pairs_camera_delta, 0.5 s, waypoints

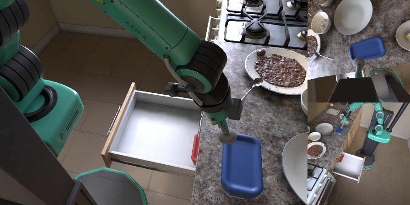R 184 84 573, 40 51 76, -36 85 -38, 40. Camera 1061, -4 -65 -76

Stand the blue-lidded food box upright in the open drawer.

position x=+18 y=+35 z=-24 rotation rx=-0.2 ry=-6.7 rz=+0.2
